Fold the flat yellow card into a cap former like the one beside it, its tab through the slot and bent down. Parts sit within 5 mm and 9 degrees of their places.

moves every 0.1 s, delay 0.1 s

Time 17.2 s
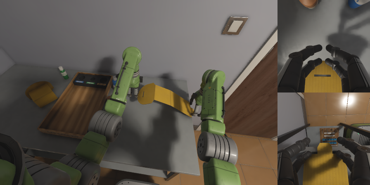C550 R583661354500600500485500401060t518462647i518538647m482538646r482461646e561609280 L492639368500600500516500599007t519512646i518489646m482489646r482511646e468604300

L525500495
Rm500499501 L521510496r500501500
L512523497
L504530499
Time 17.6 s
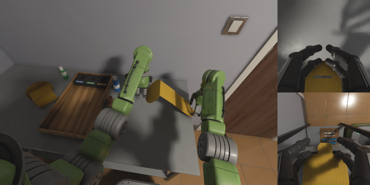C550 R583660354500600501485501401060t518462647i518538647m482538646r482461647e561609281 L504639366500600499516501599007t519512646i518489646m482489646r482511647e474603300

L500533500
L498532500
L497529499r500499500
Rr500501500 L497525498r500500501
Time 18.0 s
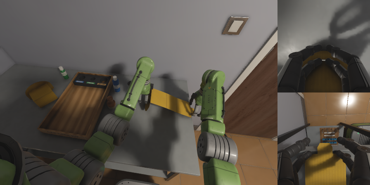C550 R583661354500600500485500401060t518462647i518538647m482538647r482462647e561609280 L505653366500600499516501599007t519512646i518489646m482489646r482511646e474613299

Rm500499500 L499519498m500500501
L501511499
L501505499
Rr500501499
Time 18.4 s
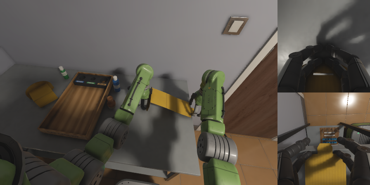C550 R583661354500600500485500401060t518462647i518538647m482538647r482462647e562609280 L505661365500600500516500599007t519512646i518489646m482489647r482511646e473617298

hold
Lm500499500
R499502499
R499498499 L501501499
R499493499 L502501499r500502501
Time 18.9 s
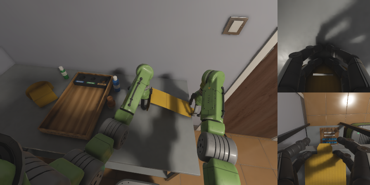C550 R583661354500600500484500401060t518462647i518538647m482537647r482462646e562609280 L505661366500600500516500599007t519512646i518488646m482489646r482511646e473617298

R498486499 L502501498t499500501m500499501
R496480499m500501500r500500501 L501501498
R492477500
R489475501
